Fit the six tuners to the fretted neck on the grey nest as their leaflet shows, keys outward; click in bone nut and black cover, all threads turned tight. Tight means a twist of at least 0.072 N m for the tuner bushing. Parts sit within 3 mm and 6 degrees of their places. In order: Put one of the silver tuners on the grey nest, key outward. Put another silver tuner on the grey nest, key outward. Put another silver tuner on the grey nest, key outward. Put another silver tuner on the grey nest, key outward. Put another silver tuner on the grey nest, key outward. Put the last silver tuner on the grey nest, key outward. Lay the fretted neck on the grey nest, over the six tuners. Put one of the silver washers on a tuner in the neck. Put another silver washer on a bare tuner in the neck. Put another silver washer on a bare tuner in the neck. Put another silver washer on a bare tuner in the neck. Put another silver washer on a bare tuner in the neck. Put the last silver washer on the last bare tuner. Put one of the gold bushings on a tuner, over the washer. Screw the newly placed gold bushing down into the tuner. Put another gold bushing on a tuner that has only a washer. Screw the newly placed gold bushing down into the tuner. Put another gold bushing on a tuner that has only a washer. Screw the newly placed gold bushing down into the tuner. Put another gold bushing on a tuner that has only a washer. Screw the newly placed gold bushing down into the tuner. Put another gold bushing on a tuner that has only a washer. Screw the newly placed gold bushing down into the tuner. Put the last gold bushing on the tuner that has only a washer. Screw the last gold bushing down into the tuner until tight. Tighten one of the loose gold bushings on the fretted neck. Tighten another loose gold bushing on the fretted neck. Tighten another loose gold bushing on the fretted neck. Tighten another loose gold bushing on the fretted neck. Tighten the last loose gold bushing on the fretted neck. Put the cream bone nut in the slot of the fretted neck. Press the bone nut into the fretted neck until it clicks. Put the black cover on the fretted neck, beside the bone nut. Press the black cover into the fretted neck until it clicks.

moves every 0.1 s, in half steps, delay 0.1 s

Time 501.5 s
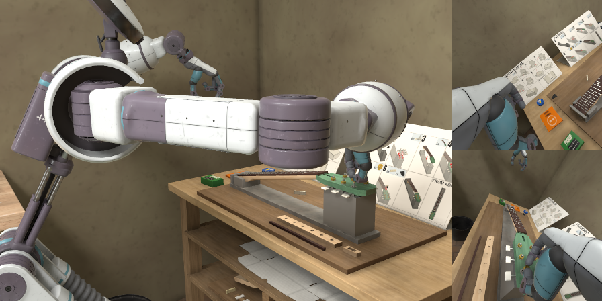C513 R585593557495600508492492599000t524544633i527572635m509555582e527534438 L478552721500600500407500464042t522484647i521399648m509445593e342529716

hold
R500500500
R500496500
R500496500
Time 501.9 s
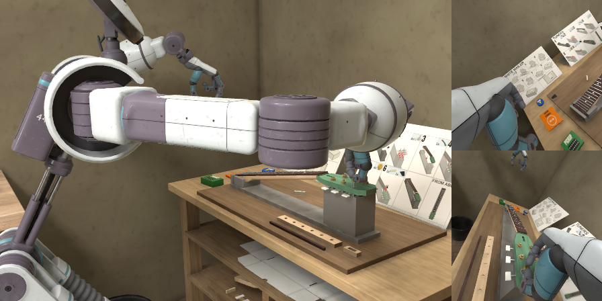C513 R585593557495600508492492599000t524544633i527572635m509555582e527534438 L478553721500600500407500464042t522484647i521399648m509445593e342529716

R500496500
hold
R500500500
R500502500
R500504500
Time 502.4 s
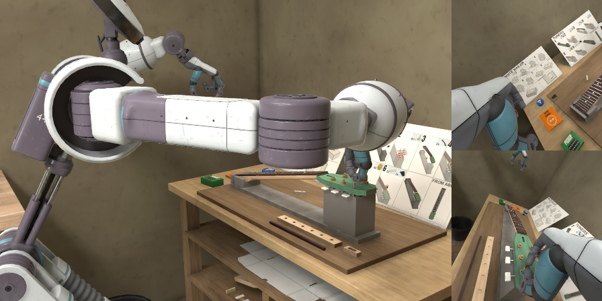C513 R585592557495600508492492599000t524544633i527572635m509555582e527534438 L478552721500600500407500464042t522484647i521399648m509445593e342529716

R500506500
R500508500e502496502
hold
hold
